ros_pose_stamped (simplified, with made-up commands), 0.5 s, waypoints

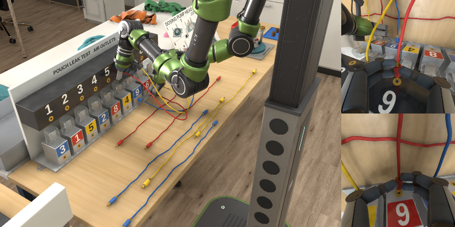R 533 -94 27, 29 16 -94, -9 99 14, 5, tips 0 -10 125, 12 12 130, -12 12 131. L 554 60 202, 21 -38 -90, 7 92 -37, 4, tips 0 10 125, 12 -11 130, -12 -12 131. Base. Camera -337 1098 971, 45 -68 -58, -85 -53 -2
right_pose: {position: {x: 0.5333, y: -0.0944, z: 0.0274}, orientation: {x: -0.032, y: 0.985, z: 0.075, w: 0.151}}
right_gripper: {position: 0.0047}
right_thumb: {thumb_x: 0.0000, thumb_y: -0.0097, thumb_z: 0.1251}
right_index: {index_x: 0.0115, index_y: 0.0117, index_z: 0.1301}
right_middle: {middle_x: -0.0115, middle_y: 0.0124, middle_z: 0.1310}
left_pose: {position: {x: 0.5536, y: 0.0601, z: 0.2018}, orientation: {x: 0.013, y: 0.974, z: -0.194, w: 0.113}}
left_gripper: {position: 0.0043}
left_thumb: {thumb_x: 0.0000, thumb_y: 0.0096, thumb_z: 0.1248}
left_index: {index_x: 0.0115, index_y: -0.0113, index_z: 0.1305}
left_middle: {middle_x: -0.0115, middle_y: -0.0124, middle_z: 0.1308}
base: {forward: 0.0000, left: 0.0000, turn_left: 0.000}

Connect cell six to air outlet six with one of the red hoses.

right_pose: {position: {x: 0.5486, y: -0.0942, z: 0.0282}, orientation: {x: -0.031, y: 0.985, z: 0.075, w: 0.151}}
right_gripper: {position: 0.0000}
right_thumb: {thumb_x: 0.0000, thumb_y: 0.0102, thumb_z: 0.1092}
right_index: {index_x: 0.0115, index_y: -0.0082, index_z: 0.1171}
right_middle: {middle_x: -0.0115, middle_y: -0.0086, middle_z: 0.1160}
left_pose: {position: {x: 0.5692, y: 0.0600, z: 0.2019}, orientation: {x: 0.011, y: 0.975, z: -0.194, w: 0.110}}
left_gripper: {position: 0.0000}
left_thumb: {thumb_x: 0.0000, thumb_y: -0.0104, thumb_z: 0.1088}
left_index: {index_x: 0.0115, index_y: 0.0086, index_z: 0.1163}
left_middle: {middle_x: -0.0115, middle_y: 0.0096, middle_z: 0.1157}
base: {forward: -0.0002, left: 0.0000, turn_left: 0.000}
